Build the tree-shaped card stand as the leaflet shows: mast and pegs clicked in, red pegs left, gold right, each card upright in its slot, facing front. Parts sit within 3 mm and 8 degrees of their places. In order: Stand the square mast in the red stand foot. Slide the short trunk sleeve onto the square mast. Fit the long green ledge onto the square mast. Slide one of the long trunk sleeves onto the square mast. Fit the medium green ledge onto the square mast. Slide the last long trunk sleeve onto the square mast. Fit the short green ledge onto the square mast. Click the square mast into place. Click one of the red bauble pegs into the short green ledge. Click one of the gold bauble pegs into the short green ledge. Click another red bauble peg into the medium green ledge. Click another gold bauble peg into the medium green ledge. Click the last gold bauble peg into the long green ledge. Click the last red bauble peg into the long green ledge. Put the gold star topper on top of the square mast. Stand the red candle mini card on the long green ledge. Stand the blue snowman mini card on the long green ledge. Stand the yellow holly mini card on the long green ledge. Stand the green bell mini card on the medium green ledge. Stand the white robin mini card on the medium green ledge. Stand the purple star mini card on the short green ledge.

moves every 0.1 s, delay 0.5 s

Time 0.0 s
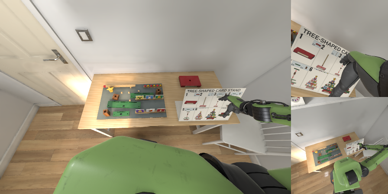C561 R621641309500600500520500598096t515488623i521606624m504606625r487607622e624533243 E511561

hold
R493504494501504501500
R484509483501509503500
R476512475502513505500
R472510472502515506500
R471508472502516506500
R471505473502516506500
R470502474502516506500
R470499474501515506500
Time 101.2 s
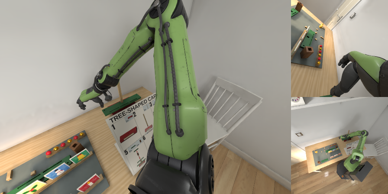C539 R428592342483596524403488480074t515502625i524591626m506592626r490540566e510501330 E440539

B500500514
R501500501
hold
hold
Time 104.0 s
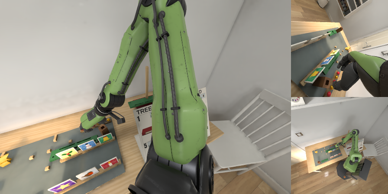C539 R441600317481588544415507448044t516518624i524577625m506577625r490541565e508494324 E440539

hold
hold
hold
R498504506499507501500
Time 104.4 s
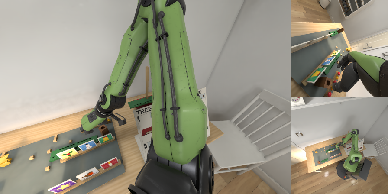C539 R441601317481588544415507448051t515514624i524579626m506580625r490540566e508495324 E440539

R496509512499514503500
R496512515499517505500
R497511516499518506500
R498509516499517506500
R499508516500517506500
R500509516500517507500
R501509516500516508500
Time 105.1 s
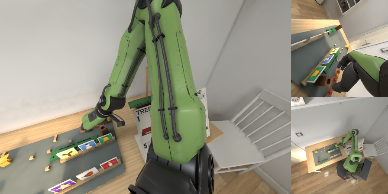C539 R440603320484588545408504460051t515514624i524579626m506580625r490540566e504497326 E440539

R502509513499515508500
R503508508496514507500
R502506500491509505500
R501505495486505503500
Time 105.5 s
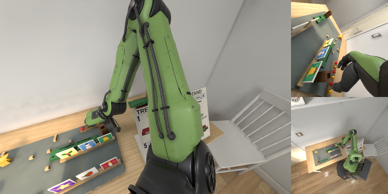C539 R439607327488587547401495485051t515514624i524579626m506580625r490540566e498502329 E440539

R501504497484504504500
R501503501484505505500
R500503503485505506500
R500502502485505507500
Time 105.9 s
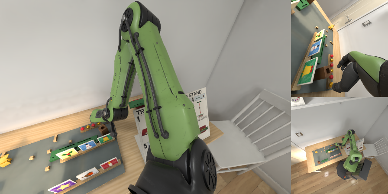C539 R441611332489588545402484508051t515514624i524579626m506580625r490540566e496506332 E440539

R500501501484505507500
R500500500484505507500
R499500501484505507500
R499501500484505507500
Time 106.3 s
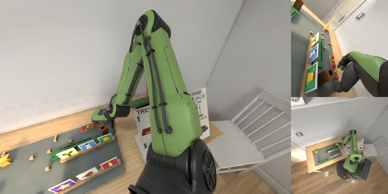C539 R441613330486596525404481519051t515514624i524579626m506580625r490540566e510512338 E440539

R500503500485506506500
R502505500485508504500
R502506501485509503500
R501506501485510503500
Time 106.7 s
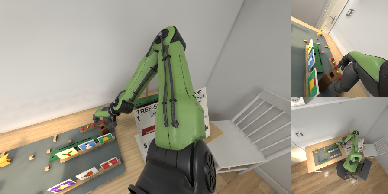C539 R440613330477597503408477531051t515514624i524579626m506580625r490540566e524522343 E440539

R501506500487509501500
R500507499489508498500
R498508498494507493500
R496508497498505489500
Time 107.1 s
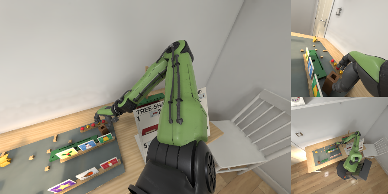C539 R440615329469594484413479545051t515514624i524579626m506580625r490540566e532531345 E440539

R495508496501503489500
R496508496502501490500
R498505497502500494500
hold
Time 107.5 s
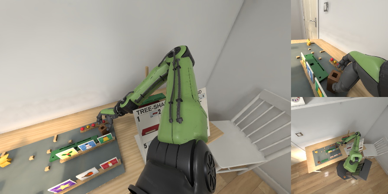C539 R440617329466590471420489559051t515514624i524579626m506580625r490540566e528528345 E440539

hold
hold
hold
hold
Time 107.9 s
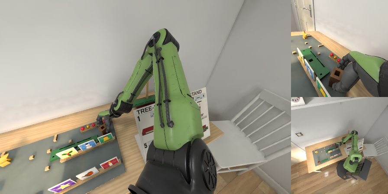C539 R439621328479594473422500562051t515514624i524579626m506580625r490540566e509517341 E440539

Rt500506500i500495500m500495500
hold
Rt500506500i500494500
Rt500504500i500494500m500495500
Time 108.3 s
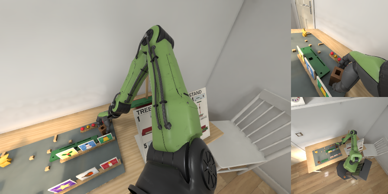C539 R439621328480594474422500562051t515514624i524579626m506580625r490540566e509517341 E440539

Rt500504500i500494500
Ri500494500m500495500
Rt500499500m500495500
Ri500499499
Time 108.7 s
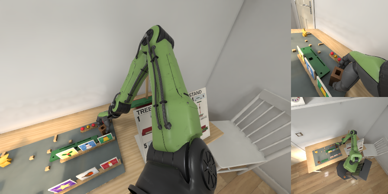C539 R439621328480594474422500562042t515519624i524575626m506576625r490540566e509517341 E440539

R500501500t500502500i500497499m500501500
Rt501511498i500495499m500499499r500500499
Rt502519496i499491498m500495498r500500497
Rt502522494i498489497m500491497
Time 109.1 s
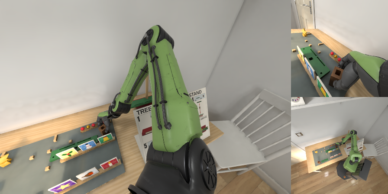C539 R439621328480594474422500562034t515521625i524570626m506571625r490540566e509517341 E440539

Rt502520495i498488497r500500497
Rm499491497r500500497
hold
Rr500500497
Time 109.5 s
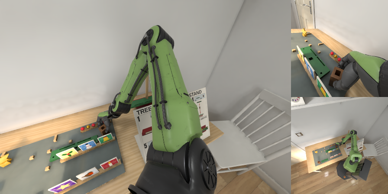C539 R439622328480594474422501562033t515522624i524569626m506570625r490540565e509517341 E440539

hold
R499499500r500501497
R499495500e500496500
R500491500e500491500
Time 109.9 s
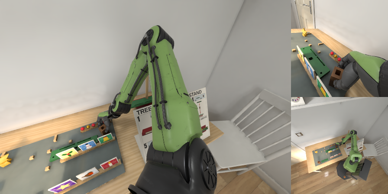C539 R439622328480594474422501562031t515523624i524568625m506569625r490540561e509518341 E440539

R500486499r500501498e500486500
R501481499e501483500
R500477500e502479500
R500474500e503477500
R500472500e504477500
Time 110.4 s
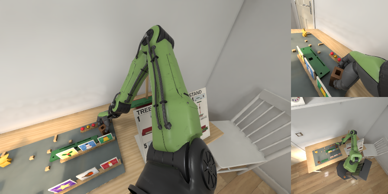C539 R439621328479594474422500562031t515523624i524568625m506569625r490541558e509517341 E440539

R501473500e503477500
R501476500e501478500
R501476500e501478500
R501476501e501478500
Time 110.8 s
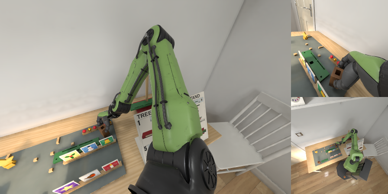C539 R439621328479594474422500562031t515523624i524568625m506569625r490542556e509516341 E440539

R501476500e501478500
R502476500e500478500
R501476500e500478500
R501476501e500478500
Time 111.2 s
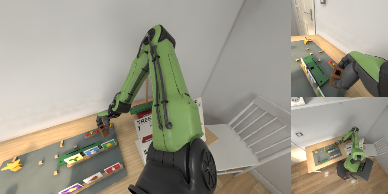C539 R439620327479594474422499562031t515523624i524568625m506569625r490542556e510516341 E440539

R501475501e501478500
R501476500e501478500
R502476500e500478500
R502476500e500478500
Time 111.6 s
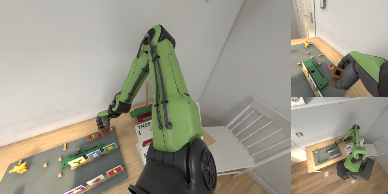C539 R439620327478594474422499562031t515523624i524568625m506569625r490542556e510516341 E440539

R501476500e500478500
R501475500e500477500
R501475500e500477500
R501476500e500478500
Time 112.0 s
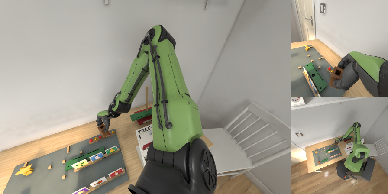C539 R439620328478594474422499562031t515523624i524568625m506569625r490542556e510516341 E440539

R501477501e500478500
R501479501e498479500
R501483500e496480500
R501489500e497486500
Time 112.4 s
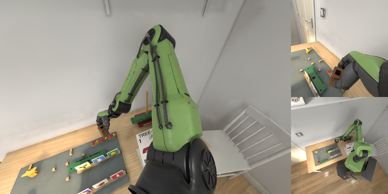C539 R439620327478594474422499562031t515523624i524568625m506569625r490542556e510516341 E440539

R500494500e499494500
hold
hold
hold
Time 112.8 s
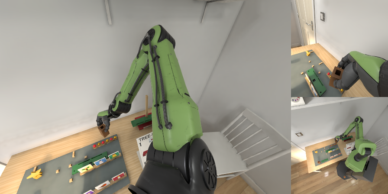C539 R439621328479594474422500562031t515523624i524568625m506569625r490542556e509516341 E440539

hold
B500500497
B500500486
B500500469
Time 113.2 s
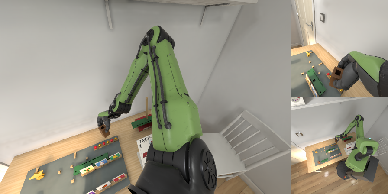C539 R439621328480594474422500562031t515523624i524568625m506569625r490542556e509518341 E440539

R501500500 B500500453
R502500500 B500500441
B500500434
R501500500 B500500430
R500500500500501500500 B500500431
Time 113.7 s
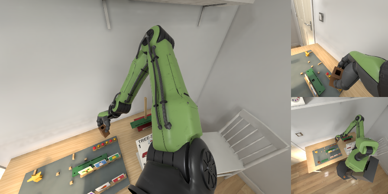C539 R439621328480594474422500562031t515523624i524568625m506569625r490542556e510517341 E440539

B500500436
R500500499500500500500 B500500446
R499499499t501520495m500491497r500501500 B500500457
B500500472
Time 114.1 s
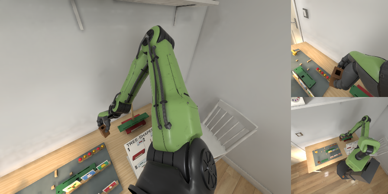C539 R439622328479594474422500562031t515523624i524568625m506569625r490542556e510518341 E440539

hold
R498500499
hold
R499500499
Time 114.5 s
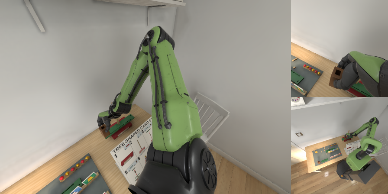C539 R439622328479594474422500563031t515523624i524568625m506569625r490542556e509518341 E440539

hold
hold
hold
hold
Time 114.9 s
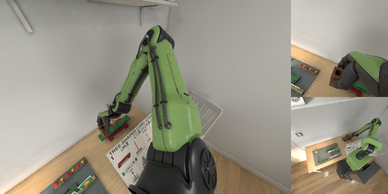C539 R439621328479594474422500563031t514523624i524568625m506569625r490543556e509517341 E440539

R490494515500499500500
R481487532499497500500
R477479540499496500500
R478473541500496501500
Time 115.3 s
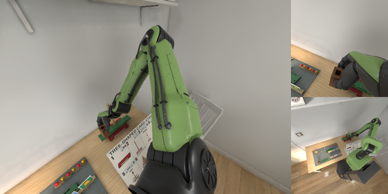C539 R439621328479594474422500563031t514523624i524568625m506569625r490543556e509517341 E440539

R483471542500496501500
R488470544500497501500
R494470545499498501500
R499470546
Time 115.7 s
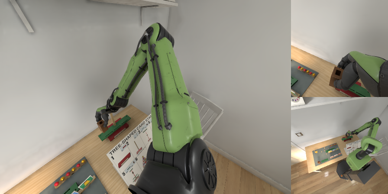C539 R433616339480594472420501560031t514523624i524568625m506569625r490543556e508515339 E440539

R503472545498500501500
R507475542498501500500t503520495
R508490533499503500500
R506507522501506500500
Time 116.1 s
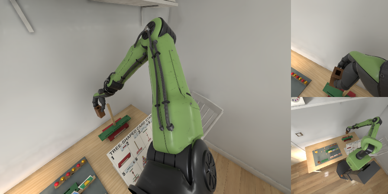C539 R428604358481593470417500556031t514523624i524568625m506569625r490543556e510513338 E440539

R503516510502506500500
R501518502501505500500
R500515499501504499500
R499511499501503499500
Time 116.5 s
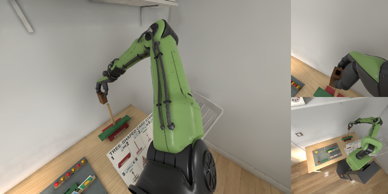C539 R430594375480593468418501557031t514523624i524568625m506569625r490543556e512515339 E440539

R499506499
hold
hold
hold
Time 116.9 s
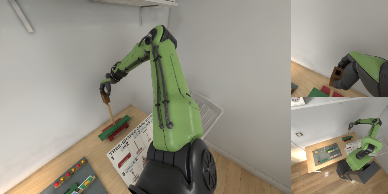C539 R431601378478593471423501563031t514523624i524568625m506569625r490543556e511518341 E440539

R501501499
R501503498
R501504498
R500504499500501500500
R500504500500502500500
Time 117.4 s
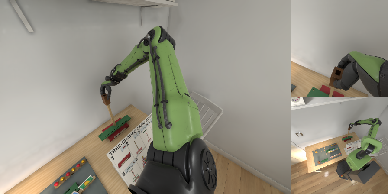C539 R431603378478593472423501564031t514523624i524568625m506569625r490543556e510518341 E440539

R499505499
R499508499501502499500
R499510499501503499500
R500510499501503499500
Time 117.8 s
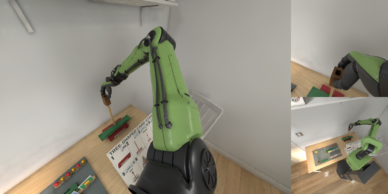C539 R431605377477593472424501565031t514523624i524568625m506569625r490543556e511519341 E440539

R500509499501503500500
hold
hold
hold
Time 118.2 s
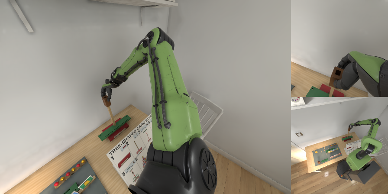C539 R431608377478594474426501567031t514523624i524568625m506569625r490543556e509519342 E440539

R500501500
R500505500e499504500
R499510500e499510500
R499514500e499515500
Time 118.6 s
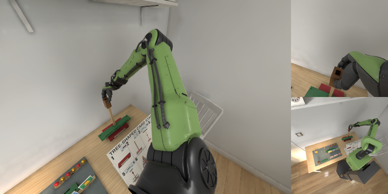C539 R431610377477594475428501569031t514523624i524568625m506569625r490543556e508520342 E440539

R499518501500500500500e499518500
R500523500e499521500
R500527500e497523500
R500528500e497523500
R499525500e498522500
